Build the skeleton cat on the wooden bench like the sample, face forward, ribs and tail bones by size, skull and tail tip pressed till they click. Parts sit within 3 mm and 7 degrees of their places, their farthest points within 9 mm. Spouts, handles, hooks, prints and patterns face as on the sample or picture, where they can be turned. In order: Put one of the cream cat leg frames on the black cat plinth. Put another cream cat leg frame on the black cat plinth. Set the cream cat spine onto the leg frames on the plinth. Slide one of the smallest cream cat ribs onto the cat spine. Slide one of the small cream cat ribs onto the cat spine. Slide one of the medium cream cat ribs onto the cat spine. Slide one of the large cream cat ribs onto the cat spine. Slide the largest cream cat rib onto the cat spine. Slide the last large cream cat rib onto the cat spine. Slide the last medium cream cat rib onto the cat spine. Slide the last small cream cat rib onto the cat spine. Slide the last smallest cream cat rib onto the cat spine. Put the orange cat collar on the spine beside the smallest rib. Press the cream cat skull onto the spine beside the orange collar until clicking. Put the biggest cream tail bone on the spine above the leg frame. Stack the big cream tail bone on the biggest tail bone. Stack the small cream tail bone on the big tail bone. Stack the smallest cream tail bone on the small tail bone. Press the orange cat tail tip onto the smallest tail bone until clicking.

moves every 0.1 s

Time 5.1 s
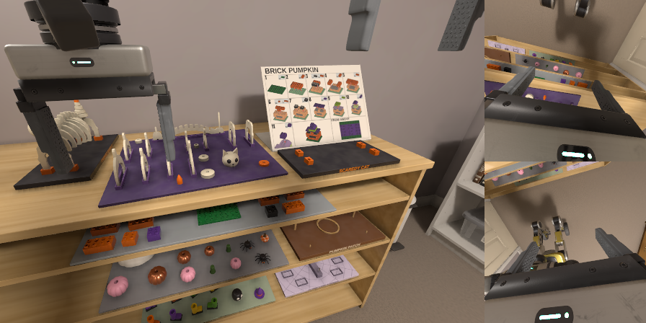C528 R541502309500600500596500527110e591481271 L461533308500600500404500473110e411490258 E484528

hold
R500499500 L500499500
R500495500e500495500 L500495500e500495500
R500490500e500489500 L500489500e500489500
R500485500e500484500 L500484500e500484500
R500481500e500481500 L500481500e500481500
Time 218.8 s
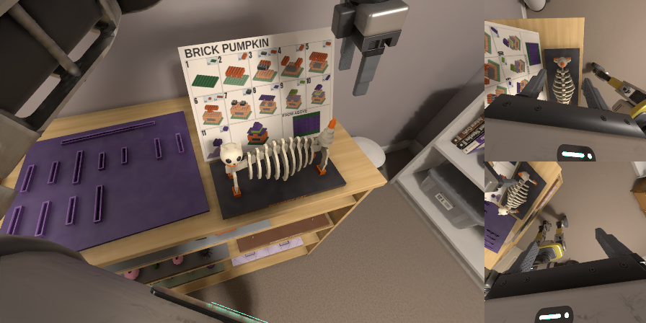C554 R580492278500600500596500471110e601471218 L549555337518598501503501400070e471509316 E517553

L472480476
L466489471
L467494472e463489503
L474498477e472492501
L482499484e482495500
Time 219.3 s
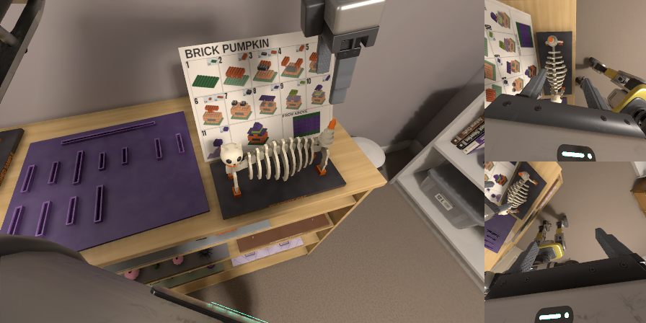C554 R580492278500600500596500471110e601471218 L533551323518598502503501400070e453503318 E517553

L489500490
L495500495
L498500498
hold
hold
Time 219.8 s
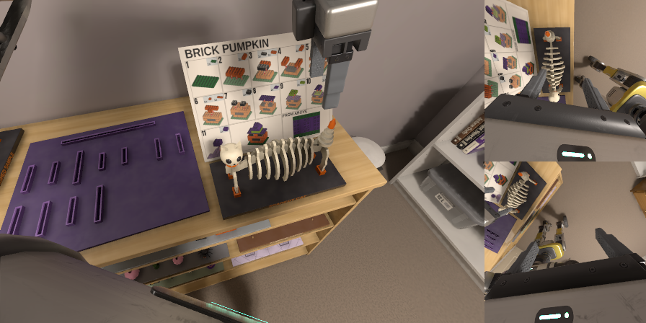C554 R580492278500600500596500471110e601471218 L531551321518598501503501400070e449502318 E517553

hold
hold
hold
hold
hold
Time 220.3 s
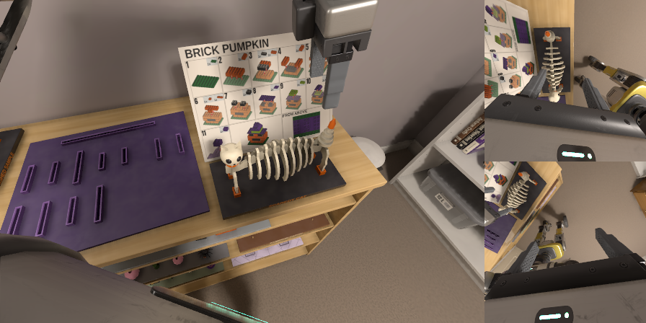C554 R580492278500600500596500471110e601471218 L531551321518598501503501400070e449502318 E517553

done
